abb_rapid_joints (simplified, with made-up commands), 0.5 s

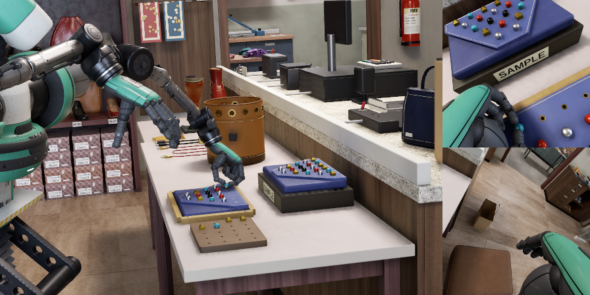R joints 119 58 -85 134 -102 90 -104, 409 -125 328, 0 0 -100, 100 0 0, 96, tips 15 -12 123, 21 106 124, 4 106 125, -13 107 122, -28 104 102. L joints -62 131 -24 56 47 46 119, 440 626 38, -14 -34 -93, -93 -28 24, 2, tips 18 -33 107, 19 -57 108, 7 -45 64, -10 -43 57, -22 -41 52. Torso joints 239. Camera 790 -1491 590, -16 97 -20, 99 16 -6
T_ROB_R: MoveAbsJ [119.0,57.8,-85.5,134.3,-101.9,89.6,-103.8], v10, fine, tool0;
T_ROB_R: g_MoveTo 96.0;
T_ROB_R: Set_thumb [14.9,-12.0,123.1];
T_ROB_R: Set_index [21.1,105.6,124.2];
T_ROB_R: Set_middle [3.9,106.3,125.3];
T_ROB_R: Set_ring [-12.5,106.7,121.6];
T_ROB_R: Set_little [-28.2,104.4,102.2];
T_ROB_L: MoveAbsJ [-61.5,130.6,-23.8,55.8,47.5,46.1,118.5], v10, fine, tool0;
T_ROB_L: g_MoveTo 2.3;
T_ROB_L: Set_thumb [18.0,-33.5,106.7];
T_ROB_L: Set_index [18.8,-56.9,107.9];
T_ROB_L: Set_middle [6.6,-44.7,64.0];
T_ROB_L: Set_ring [-10.0,-42.6,56.5];
T_ROB_L: Set_little [-21.7,-41.1,51.6];
Set_torso [239.5];

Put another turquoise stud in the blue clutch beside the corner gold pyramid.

T_ROB_R: MoveAbsJ [119.0,57.5,-85.4,134.1,-101.8,89.7,-103.7], v10, fine, tool0;
T_ROB_L: MoveAbsJ [-64.5,128.4,-19.2,52.1,43.1,47.3,121.9], v40, fine, tool0;
T_ROB_L: g_MoveTo 0.0;
T_ROB_L: Set_thumb [18.1,-36.4,104.8];
T_ROB_L: Set_index [19.4,-53.6,106.0];
T_ROB_L: Set_middle [6.6,-43.7,66.3];
T_ROB_L: Set_ring [-10.0,-41.7,58.5];
T_ROB_L: Set_little [-21.0,-40.8,52.7];
